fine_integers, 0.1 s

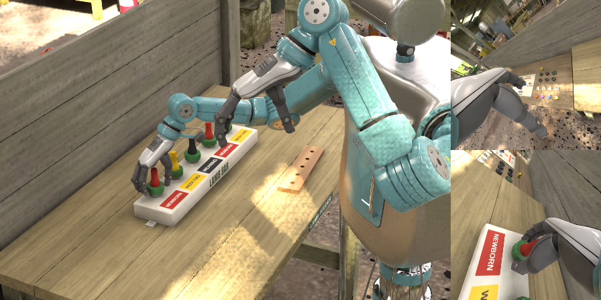R 552 -367 73, -1 -2 -100, 94 33 -1, 52, tips 15 13 125, 24 81 126, 6 80 126. L 458 250 530, 0 0 -100, -100 0 0, 96, tips 15 12 123, 21 -106 124, 4 -106 125. Base. Camera 764 1272 1087, -21 -85 -48, -97 25 -2
55199,-36727,7348,18159,25611,-271,5212,1520,1336,12462,2424,8066,12552,638,8031,12583,45812,25020,52994,22207,-22200,60,9600,1519,1200,12309,2118,-10566,12424,410,-10620,12530,0,0,0

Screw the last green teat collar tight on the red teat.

55348,-36759,7454,11570,29277,-68,5224,1528,1293,12465,2423,8087,12554,636,8037,12578,45840,25039,52982,22209,-22199,53,9600,1519,1199,12309,2118,-10566,12424,410,-10620,12530,6,-3,1
